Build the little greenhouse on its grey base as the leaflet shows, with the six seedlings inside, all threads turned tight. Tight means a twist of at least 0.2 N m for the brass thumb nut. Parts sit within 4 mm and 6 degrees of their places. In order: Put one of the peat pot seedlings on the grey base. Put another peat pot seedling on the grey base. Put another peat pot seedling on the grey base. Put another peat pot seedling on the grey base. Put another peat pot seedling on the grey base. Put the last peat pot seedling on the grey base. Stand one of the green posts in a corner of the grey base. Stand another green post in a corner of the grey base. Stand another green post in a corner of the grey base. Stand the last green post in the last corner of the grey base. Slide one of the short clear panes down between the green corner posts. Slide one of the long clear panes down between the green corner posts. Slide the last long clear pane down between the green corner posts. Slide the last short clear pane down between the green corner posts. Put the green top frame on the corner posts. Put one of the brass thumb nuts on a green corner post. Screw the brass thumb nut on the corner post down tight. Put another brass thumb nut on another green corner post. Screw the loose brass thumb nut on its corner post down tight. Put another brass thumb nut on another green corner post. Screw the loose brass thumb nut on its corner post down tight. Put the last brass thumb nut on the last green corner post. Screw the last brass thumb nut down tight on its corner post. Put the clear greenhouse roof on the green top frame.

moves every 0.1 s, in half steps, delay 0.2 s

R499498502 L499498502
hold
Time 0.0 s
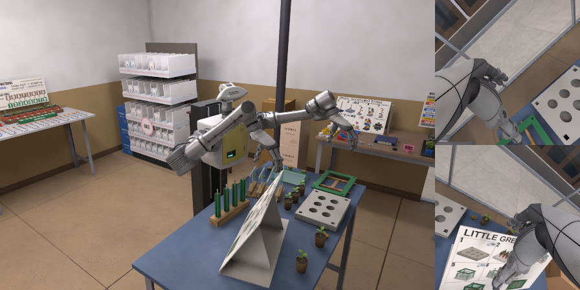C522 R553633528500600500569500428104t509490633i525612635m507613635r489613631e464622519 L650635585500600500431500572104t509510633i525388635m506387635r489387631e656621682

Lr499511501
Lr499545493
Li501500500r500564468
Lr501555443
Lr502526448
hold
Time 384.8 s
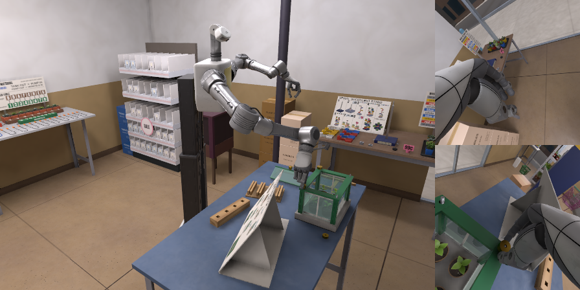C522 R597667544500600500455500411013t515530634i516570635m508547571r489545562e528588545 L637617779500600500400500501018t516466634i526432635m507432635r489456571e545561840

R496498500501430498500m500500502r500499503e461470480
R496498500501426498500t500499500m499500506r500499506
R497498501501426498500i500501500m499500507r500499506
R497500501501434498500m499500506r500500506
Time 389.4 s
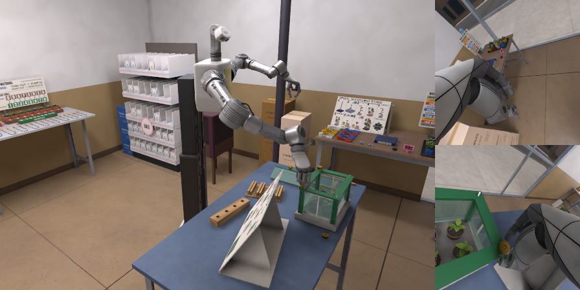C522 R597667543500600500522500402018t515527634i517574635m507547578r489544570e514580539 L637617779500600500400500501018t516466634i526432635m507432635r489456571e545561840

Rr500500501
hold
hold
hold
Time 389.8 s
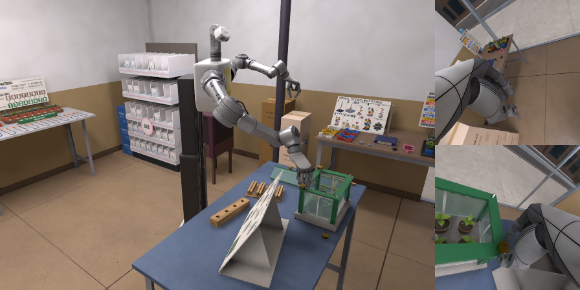C522 R597667544500600500536500407017t515527634i516574635m507547580r489544571e512578538 L637617779500600500400500501018t516466634i526432635m507432635r489456571e545561840

R497502501500502500500t500503500i500498500
R496504503500504500500t501504500i500496500
R496502503500504500500t501504500
Rt500504500i500496500
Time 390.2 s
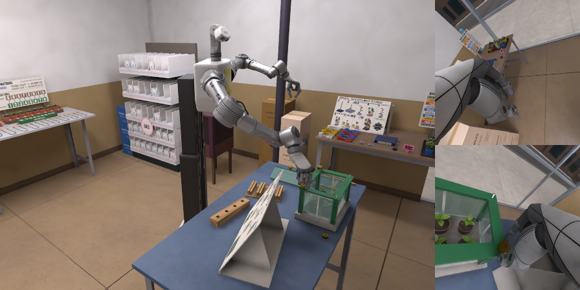C522 R597668544500600500534500406015t515529634i516573635m507547580r489544571e512579539 L637617779500600500400500501018t516466634i526432635m507432635r489456571e545561840

Ri500496500
Rt500499500
Rt500499500i500501500
Rt501513497i502488497m500500499r500500499
Rt502526492i504476491m500500496r500500497
R498498499500504500500t504534486i506467485
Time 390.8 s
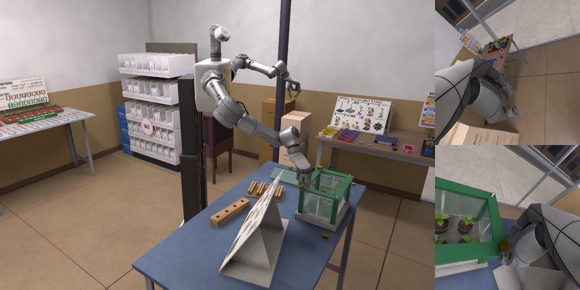C522 R597668544500600500533500406010t515531634i517569635m507547580r489544571e512579539 L637617779500600500400500501018t516466634i526432635m507432635r489456571e545561840

R498498499500514500500t504533486m500500496r500500497
R497498501500526500500t504534485i506468485m500500497r500500497
R499498502500540500500t504534486m500500497r500500497e533514510
R500498500500550500500t503534486m500500497r500500497
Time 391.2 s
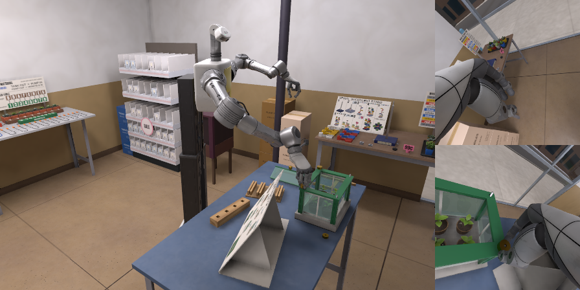C522 R597668544500600500527500404007t516533634i517567635m507547576r489544568e514581539 L637617779500600500400500501018t516466634i526432635m507432635r489456571e545561840

R500498500500552500500t504534486m500500497r500501497
R500498500500552500500t504534485m500500497r500501497
R500498500499554502500t504534485m500500497r500501497
R500498500499550502500t504534485m500500497r500501497e543518518
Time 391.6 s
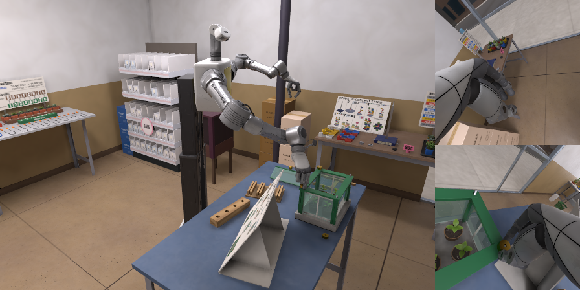C522 R597668544501600501487501401008t516533634i518567635m507547572r489544563e521585542 L637617779500600500400500501018t516466634i526432635m507432635r489456571e546561840

R500498500500532500500t504534485m500501497
Rt504534485r500501499
Rt504534485r500501499
Rt504534485
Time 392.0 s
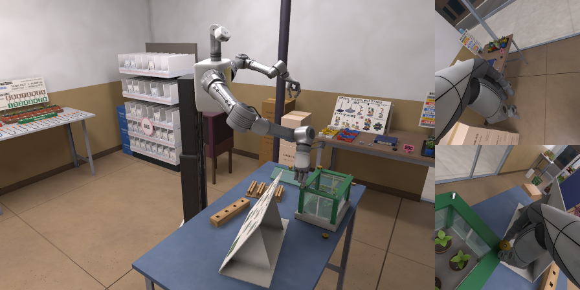C522 R597668544501600501464501407008t516533634i518567635m507548568r489545561e526587544 L637617779500600500400500501018t516466634i526432635m507432635r489456571e545561840

Rt505534485
R500498500500508500500t505534485
R500498500500512500500t505534485
R501498498500514500500t505534485
